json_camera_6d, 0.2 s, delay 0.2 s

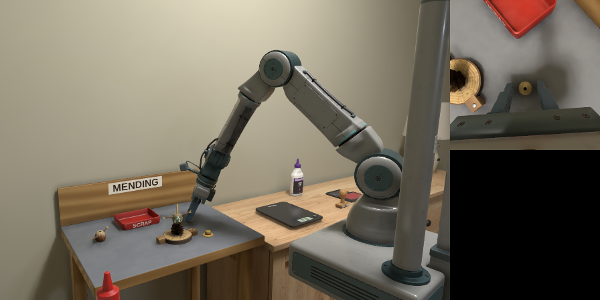R -120 220 1186, -43 89 18, 0 -20 98, 42. Base. Camera 462, 1 -98 -18
{"arm": {"position": [-0.120, 0.220, 1.186], "rotation": [-0.904, -0.419, -0.085, -0.001, -0.196, 0.981], "gripper": 0.042}, "base": [0.000, 0.000, 0.000]}

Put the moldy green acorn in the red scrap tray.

{"arm": {"position": [-0.125, 0.151, 1.143], "rotation": [-0.902, -0.425, -0.070, 0.015, -0.195, 0.981], "gripper": 0.042}, "base": [0.000, 0.000, 0.000]}
